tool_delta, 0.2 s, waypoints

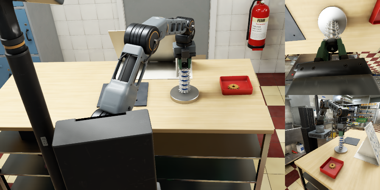R 131 733 1262, 1 100 0, 100 -1 3, 28. Base. Camera 1747, -5 57 82, 100 8 0

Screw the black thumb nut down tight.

R500500499500500501516 B500500500
